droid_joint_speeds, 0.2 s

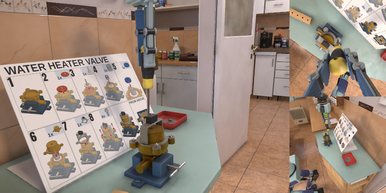R joints 1 23 34 74 -12 87 -15, 498 194 1111, -1 0 -100, 73 -69 -1, 31. Torso joints 284. Base. Camera 240 718 1157, 44 -87 -23, -90 -44 -3

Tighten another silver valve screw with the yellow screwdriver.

[0.22, 0.06, 0.36, 0.01, -0.17, 0.03, -2.13, 0.84, 0.000, 0.000, 0.000, 0.00]
